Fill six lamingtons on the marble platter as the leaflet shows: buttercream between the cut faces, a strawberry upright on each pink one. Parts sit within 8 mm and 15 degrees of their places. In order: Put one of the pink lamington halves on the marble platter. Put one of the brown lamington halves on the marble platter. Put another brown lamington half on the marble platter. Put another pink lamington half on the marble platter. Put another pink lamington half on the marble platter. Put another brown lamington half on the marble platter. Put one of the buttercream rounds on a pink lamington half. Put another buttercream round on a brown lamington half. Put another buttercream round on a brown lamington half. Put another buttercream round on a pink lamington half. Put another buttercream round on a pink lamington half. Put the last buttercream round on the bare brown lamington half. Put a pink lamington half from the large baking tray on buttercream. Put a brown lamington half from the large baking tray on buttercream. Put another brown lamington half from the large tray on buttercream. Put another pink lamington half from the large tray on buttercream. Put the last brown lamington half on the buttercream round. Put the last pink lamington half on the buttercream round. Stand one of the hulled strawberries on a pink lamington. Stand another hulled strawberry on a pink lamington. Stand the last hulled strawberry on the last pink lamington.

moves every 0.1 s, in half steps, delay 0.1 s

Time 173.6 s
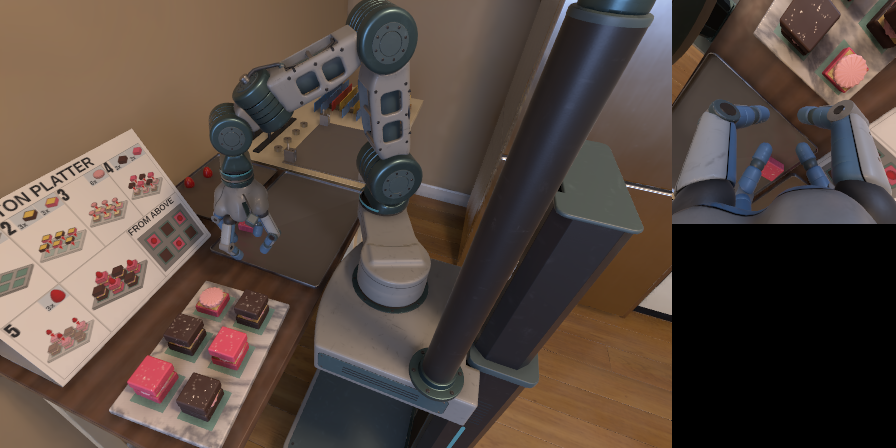C541 R454638393500600499407500536057t500461657i537500657m500537657r463500657e516538408

R478526608503490501500
R479526606503492501500
R482524595501492502500
R484520582501494502500
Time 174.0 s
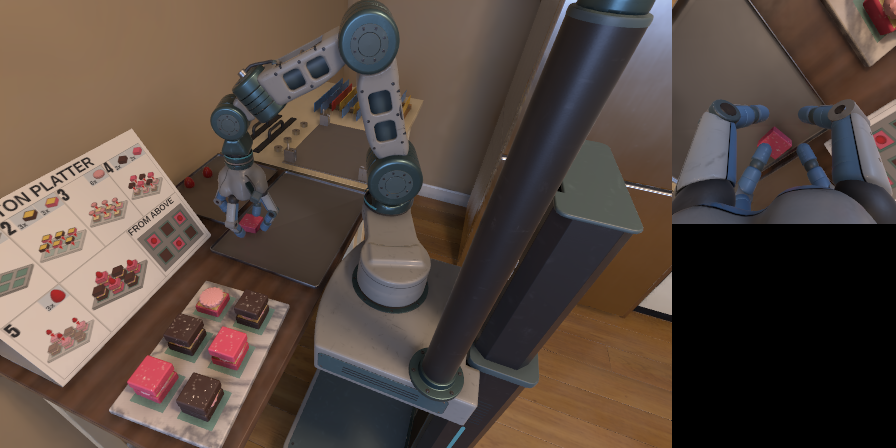C541 R450644416500600500404501528060t500460658i539500657m500539657r461500657e511540412

R489514554
R494508526
R498502508
R499500503
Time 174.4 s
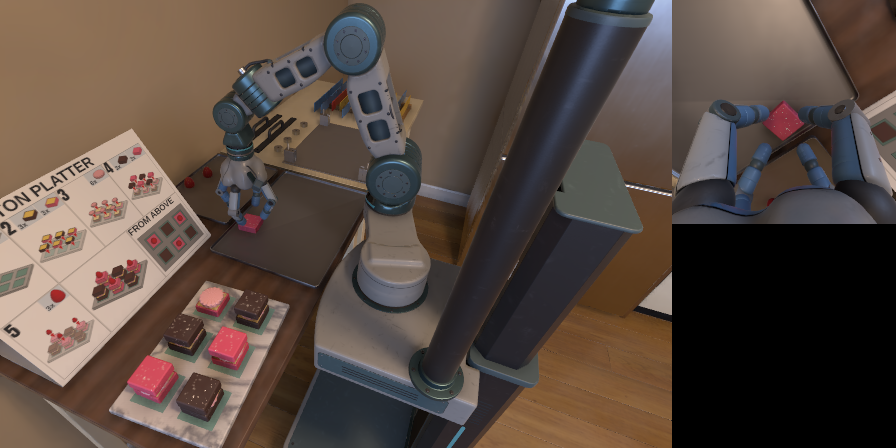C541 R448647428500600499403500525060t500460658i539500657m500539657r461500657e507542416

hold
hold
R499512498
R500526500500498500500
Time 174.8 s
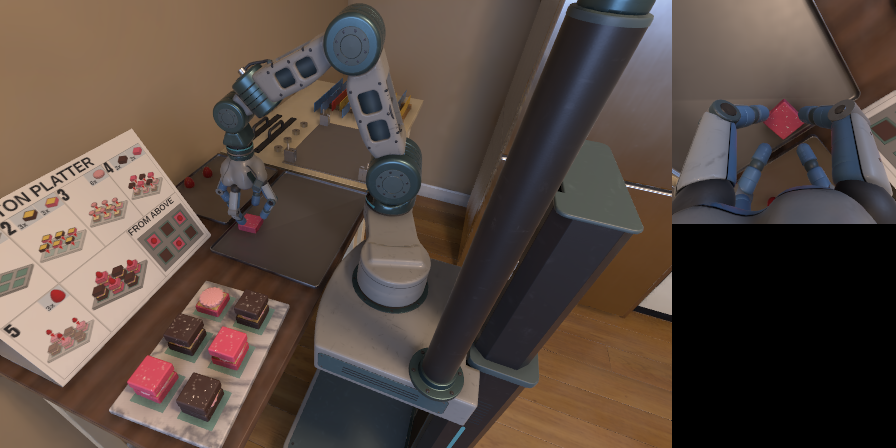C541 R448647428500600500403500526060t500460658i539500657m500539657r461500657e507542416

R500534500
R500532500t500506499i496500500m500496500r504500500
R500522500
R502510499t500506499m500496500
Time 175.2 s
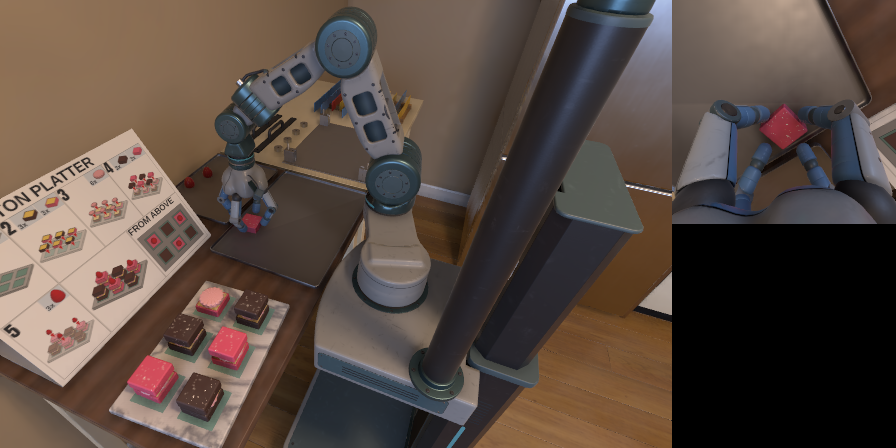C541 R448654428500600500403500525056t500463658i537500657m500538657r463500657e503543417

R500502500t500505500i496500500m500496500r504500500
R500500500m500496500r504500500
Rt500504500i496500500m500496500r504500500
Rt500501500i500500501m500499500r500500501
Rt500503498i495500498m500495498r504500498
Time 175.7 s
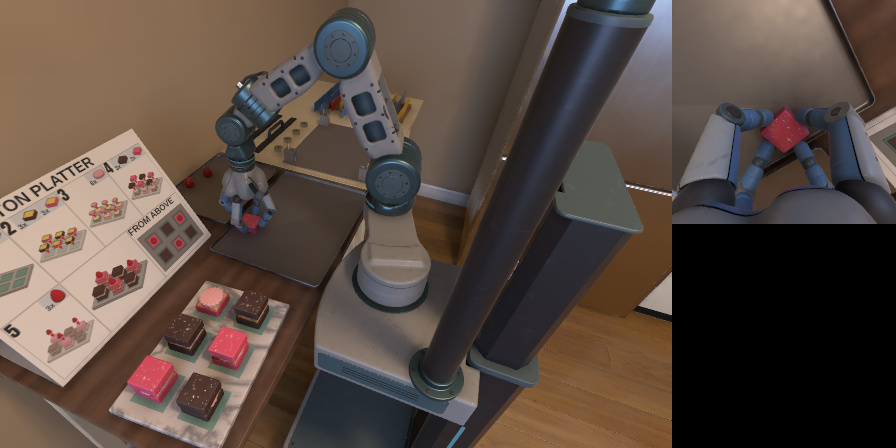C541 R448654428500600500403500525047t500468658i533500657m500534658r467500657e503543417

R500496500t500506498i491500497m500491497r509500497
R500486500t500506498
R498470492
R497456479
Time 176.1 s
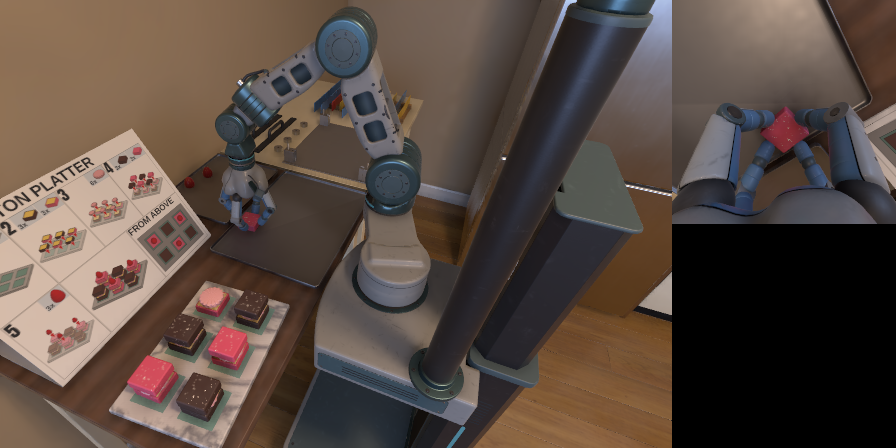C541 R448652428500600500403500525044t500470657i532500657m500533657r468500657e503543417

R495452457
R492458431501502497500
R490466412
R489472406500502500500
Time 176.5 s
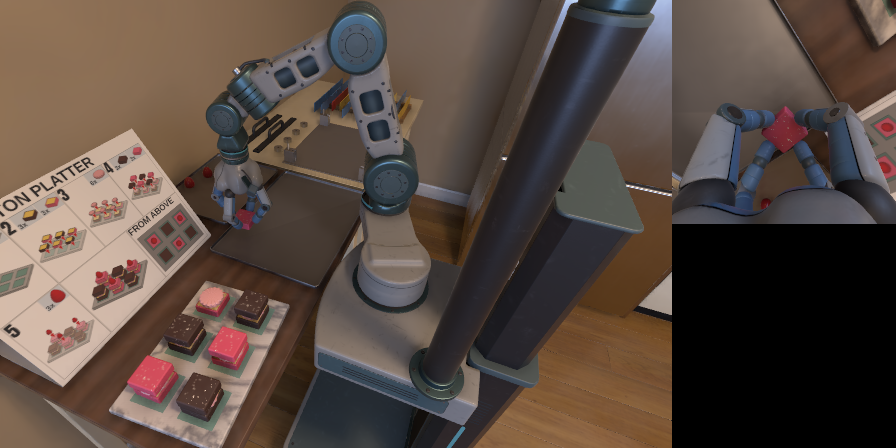C541 R446643417500600500403500526044t500470657i532500657m500533657r468500657e507540413

R489474406e502500478
R488478404499502498500
R487482402499502498500
R487484402
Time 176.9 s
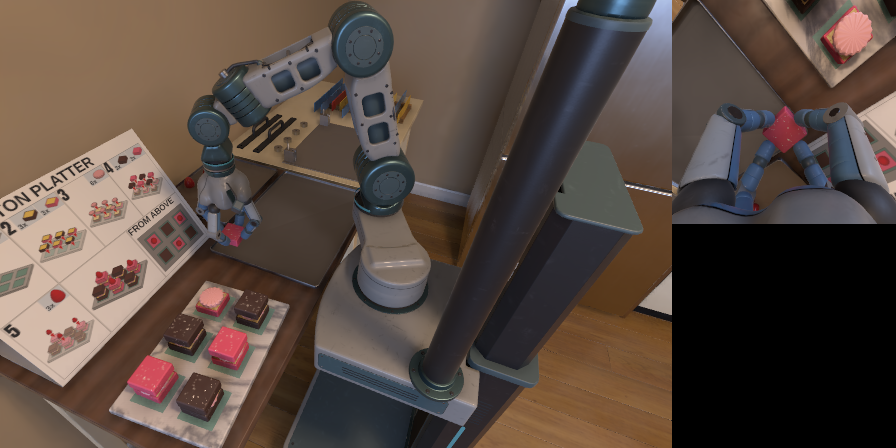C541 R444638397500600501404500527043t500470657i532500657m500532657r469500657e507539408

R489486403498502501500
R489492403
R488498404499502498500
R490502407499502498500
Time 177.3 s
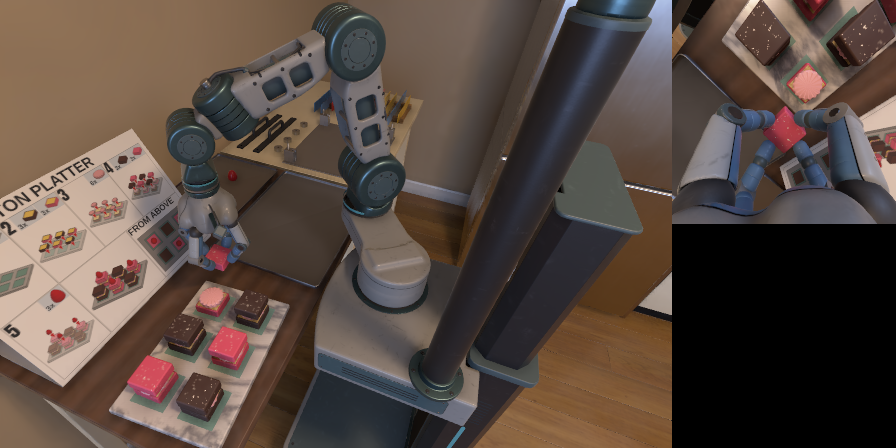C541 R442636377500600500404500528042t500471657i531500657m500532657r469500657e502539403

R491504427
R494506453
R496504477
hold
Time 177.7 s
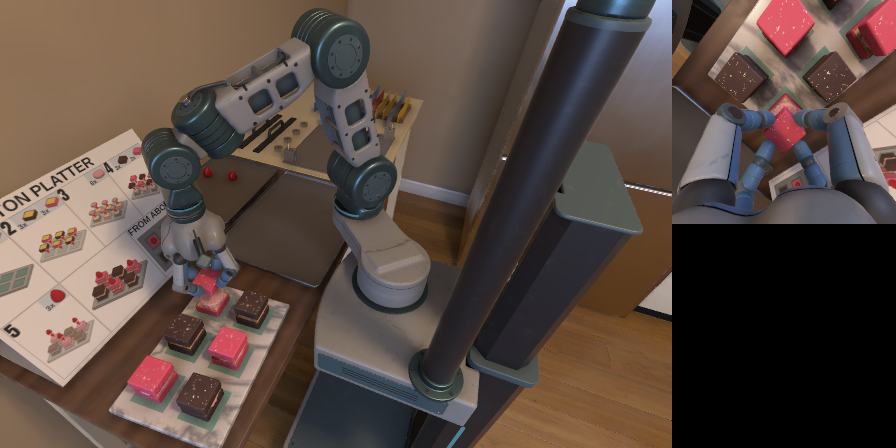C541 R440637363501600500404501529042t500471657i531500657m500532657r469500657e496540397

hold
hold
hold
hold
R502504499501498502500
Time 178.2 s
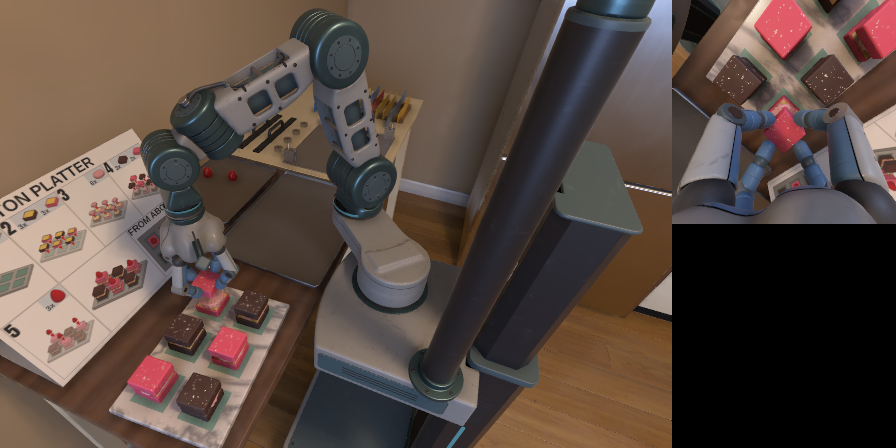C541 R440637363501600500404501529042t500471657i531500657m500532657r469500657e495540396

R504510500501494502500
R504514500500492500500
R501518502e503510496
R500526500e499510494
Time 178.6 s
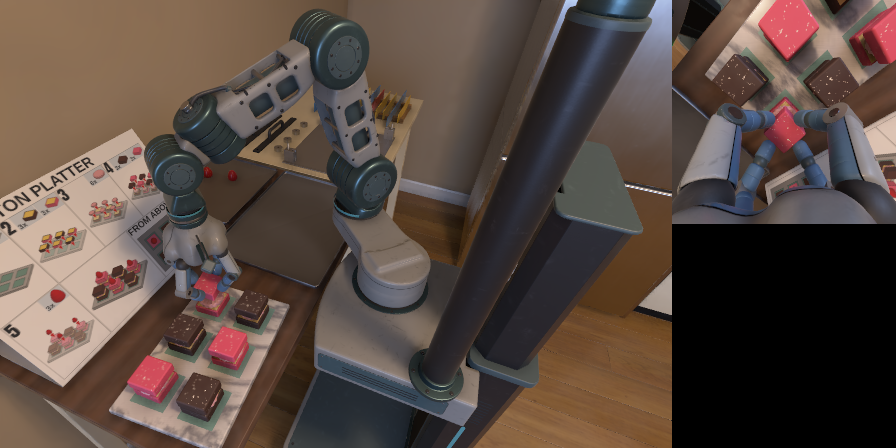C541 R440639363500600500403500525042t500471657i531500657m500532657r470500657e495541396

R503530501t500502499i495500498m500495498r504500498
R500522500t500501500i498500500m500498500r501500500
R498510501t500499500i501500500m500501500r499500500
R501502502499500503500t500497500i503500500m500503500r497500500
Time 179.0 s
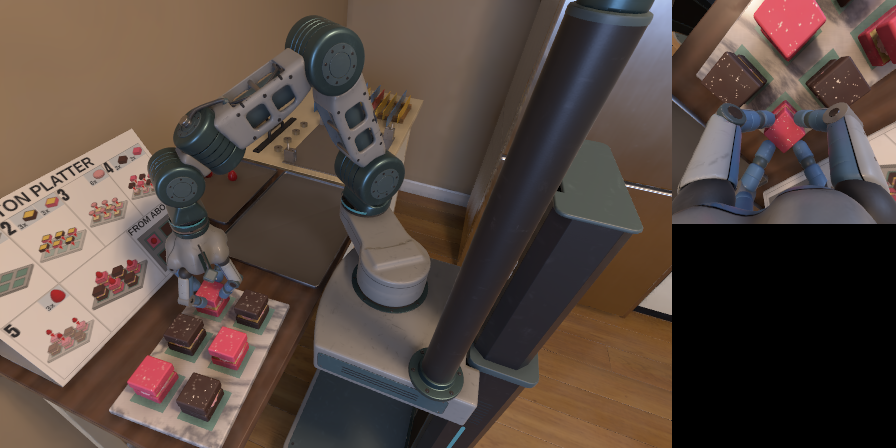C541 R440644363500600500403500525043t500470657i531500657m500532657r469500657e494542394

Rt500495500i505500500m500505500r495500500
Rt500490500i509500500m500509500r491500500
Ri507500500m500506500r493500500
hold
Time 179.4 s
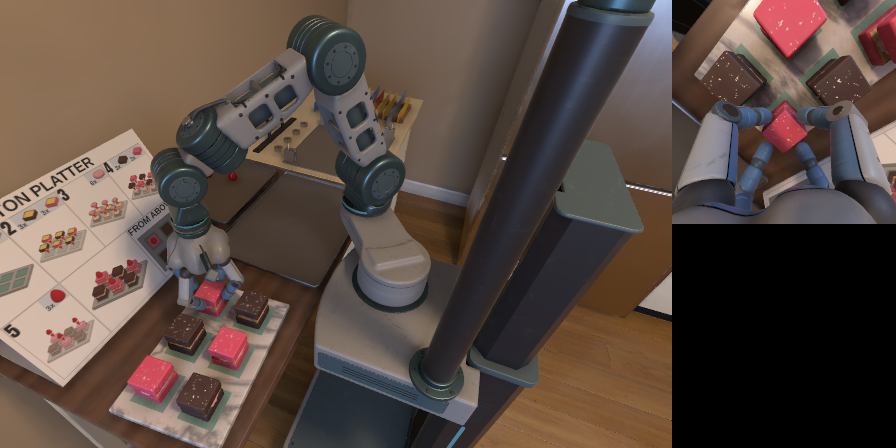C541 R440644363499600500403499525057t500463657i538500657m500538657r462500657e494542395

hold
R500488500t500500501m500501501r499500501
R499476503
R496460518
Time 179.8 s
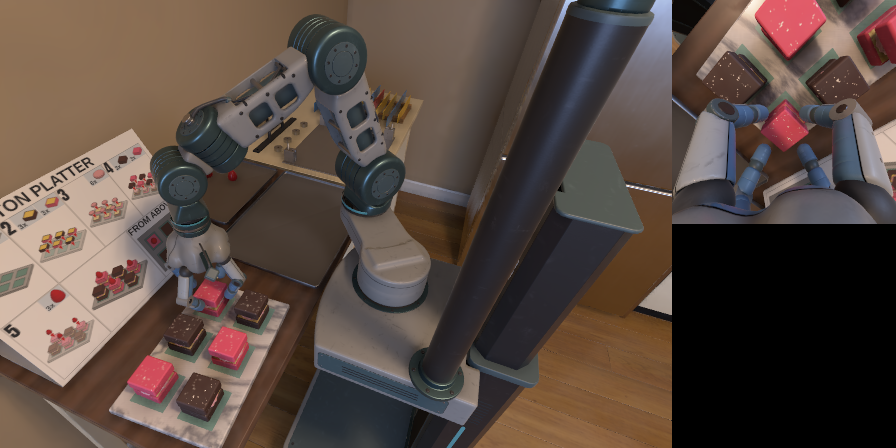C541 R441642363499600500403499525062t500459657i540500657m500541657r459500657e495542395

R495454540
R489462570
R486476595500498500500t500507500i495500501m500493500r507500500
R485488609t500511500i489500501m500488500r511500500
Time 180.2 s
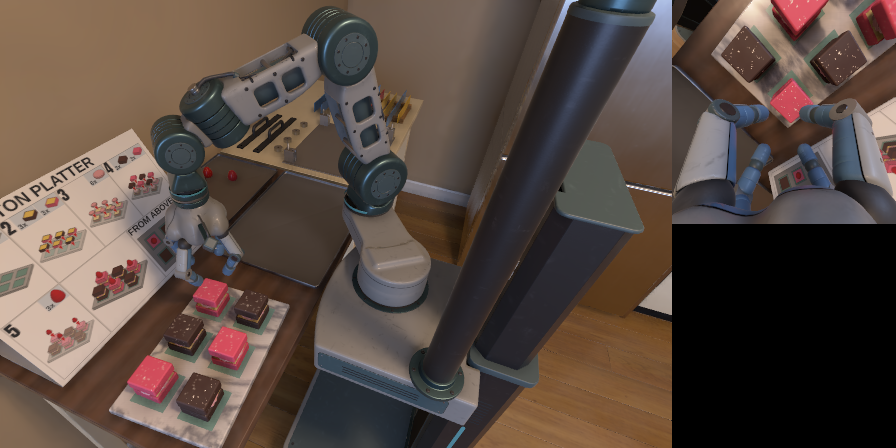C541 R439634373499600500403499525062t500460658i540500657m500541658r459500658e499540400

R485494613502498499500t500506500m500494500r506500500
R485500613t500505500i494500500m500494500r506500500
R484502612t500503499i497500499m500496499r504500499
R486504611500498500500t500507498i494500497m500491497r509500497
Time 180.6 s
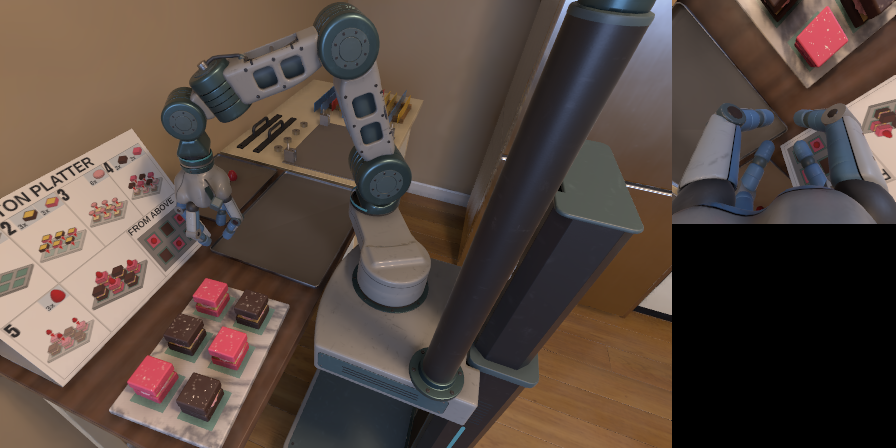C541 R436633397500600500403500524044t500469658i531500658m500532658r468500658e501540406

R486504611t500501500i499500500m500498500r502500500
R484506612
R483508610
R483510610502498499500e479522537
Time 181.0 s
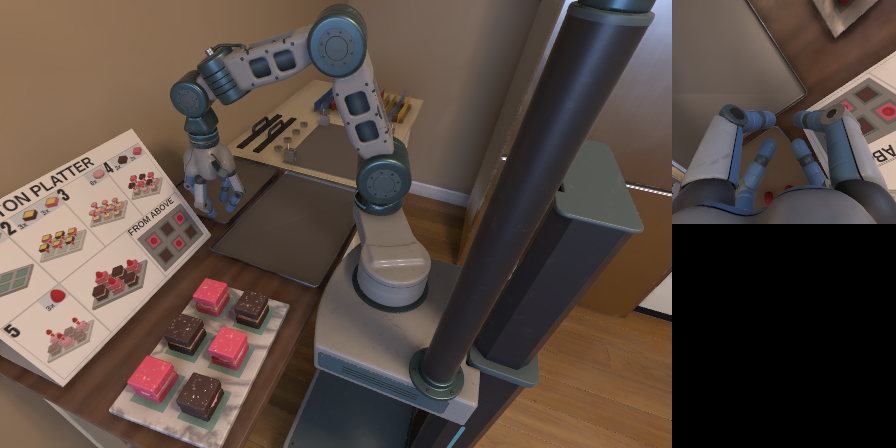C541 R432634421500600499403500523038t500471657i529500657m500528657r472500657e499542413

R484510612m500501500r499500500
R486512611
R485514609501498502500
R483514610
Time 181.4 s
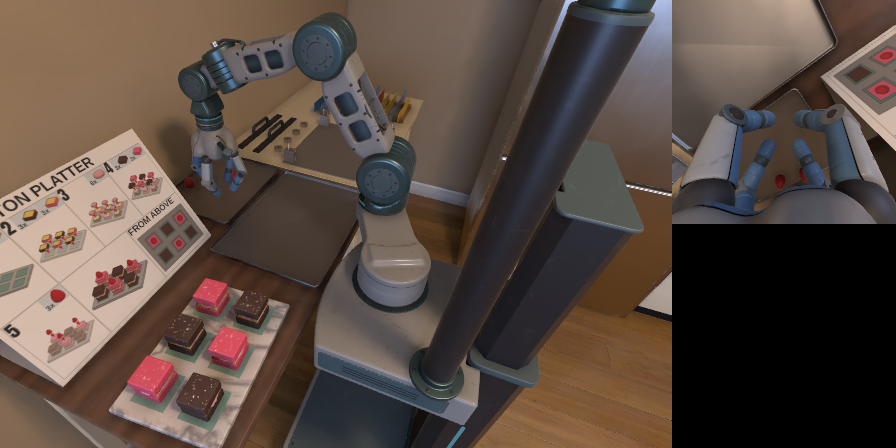C541 R429637444501600499402501521039t500471658i530500658m500529658r471500657e494546422

R483516610
R485518609
R483520605503498501500
R486522595
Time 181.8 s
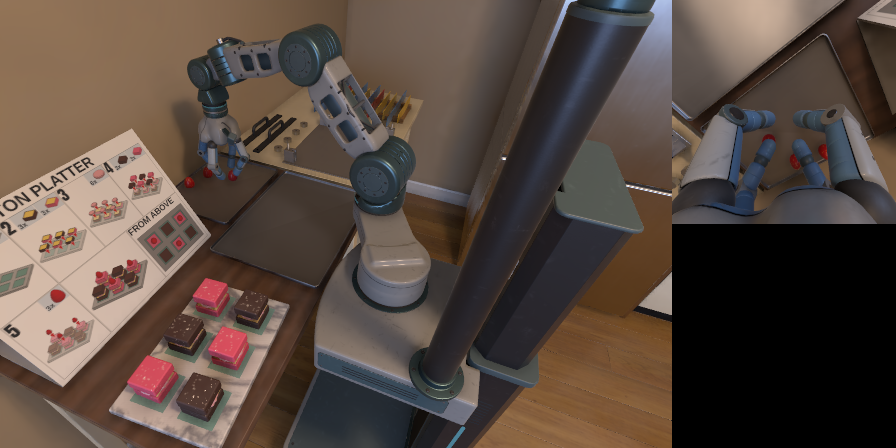C541 R426640467500600499402501520039t500471658i530500658m500529658r471500657e487553432

R486524578
R492518551
R496512525e490520515
R498506508e498512505
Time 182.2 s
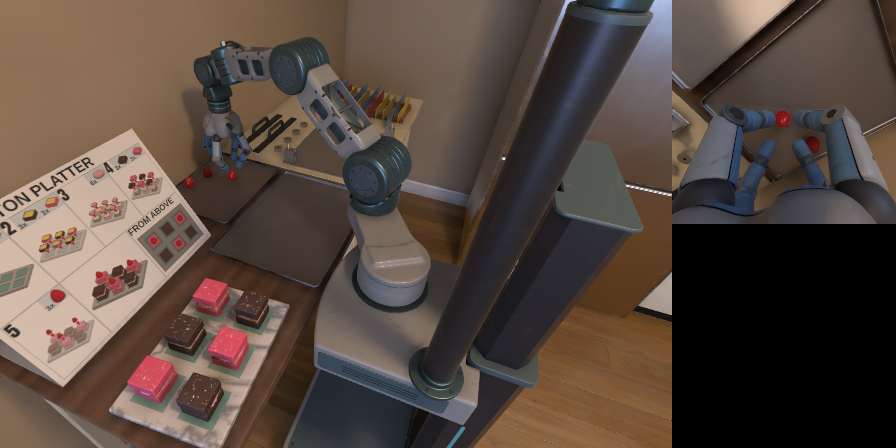C541 R424644482500600500402501520039t500471658i530500658m500529658r471500657e481561441

hold
hold
hold
R501518497
R501536497
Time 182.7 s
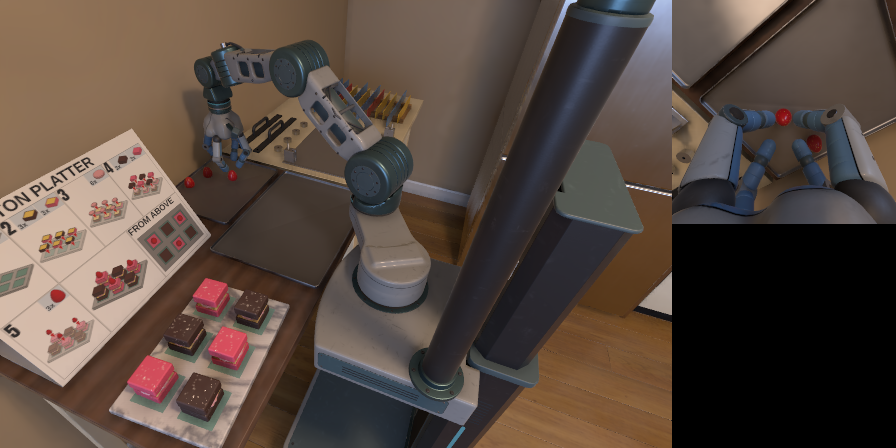C541 R424645482500600500402500520039t500471658i530500658m500529658r471500657e481563441

R500548500
R500546500t500505500i495500500m500495500r505500500
R502532499
R499514498t500506500i495500500m500495500r505500500
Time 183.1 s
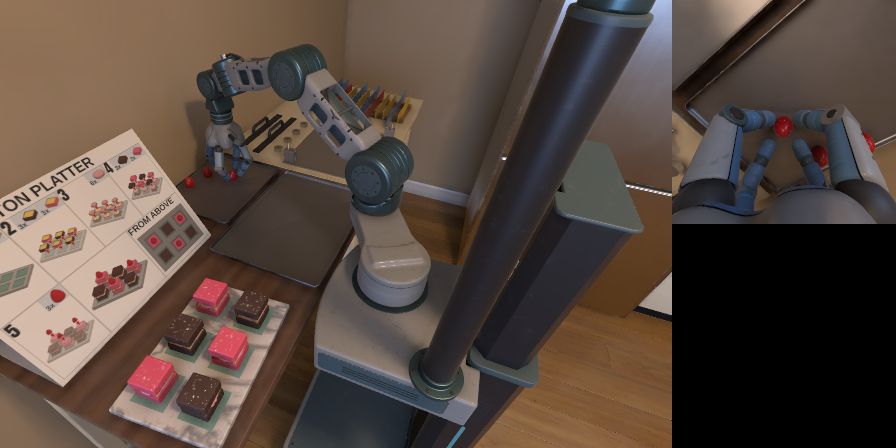C541 R424654482500600500402500520038t500472658i529500658m500529658r471500657e479565442

Rt500506500i494500500m500495500r505500500
Rt500505500i495500500m500495500r505500500
Rt500506500i494500500m500495500r505500500
Rt500501500i494500500m500500499r502500500
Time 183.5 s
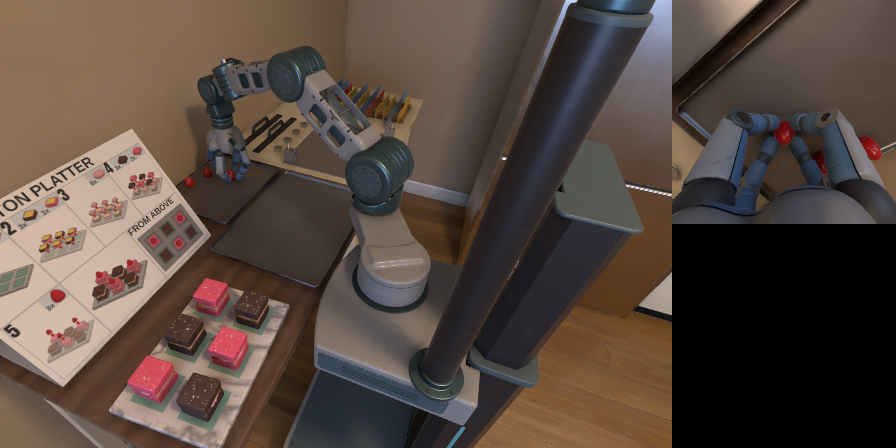C541 R424656482500600500402500520025t500479658i522500658m500523658r477500658e479566443

Rt500504498i495500498m500495498r504500498
Rt500506496i491500495m500490495r509500495
Ri492500495
R500494500t500504498i494500497m500493497r506500497
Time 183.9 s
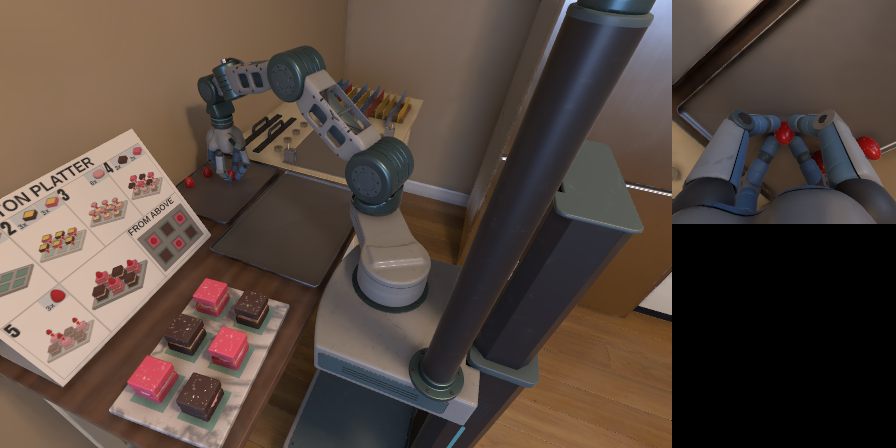C541 R424656482500600500402500520022t500480658i520500658m500522658r479500658e479566443

R500484500i494500497
R503470489500498500500r506500497
R506458469500496500500r507500497
R510454440500492500500i493500497m500493497
